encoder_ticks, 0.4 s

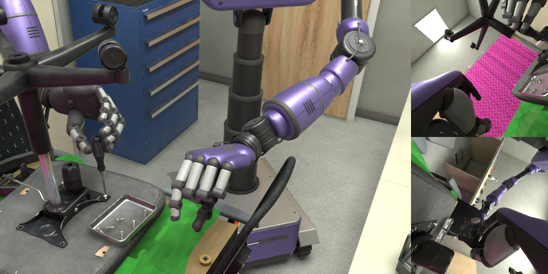R joints -4 104 -60 110 -123 -61 108, 533 -665 920, 98 2 -21, -1 100 6, 26, tips 27 56 218, 37 107 219, 7 108 219, -21 102 213, -48 106 191. L joints 59 -15 -92 49 119 19 -68, 812 -475 846, 55 -51 -66, -27 64 -72, 45, tips 27 -33 218, 27 -132 220, 11 -76 130, -17 -70 116, -37 -68 104. Torso joints 508. Camera 1647 -705 1605, -81 26 -52, 29 96 2
2004,3227,1360,3294,650,1355,3280,26,27,56,218,37,107,219,7,108,219,-21,102,213,-48,106,191,2715,1873,1002,2600,3397,2260,1272,45,27,-33,218,27,-132,220,11,-76,130,-17,-70,116,-37,-68,104,508

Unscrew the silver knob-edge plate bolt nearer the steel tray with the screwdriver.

2053,3204,1288,3472,1031,1365,2941,11,31,84,209,35,90,214,7,99,215,-21,102,213,-48,106,191,2715,1873,1002,2601,3399,2260,1270,45,27,-33,218,26,-131,220,11,-76,129,-18,-71,115,-37,-68,104,508
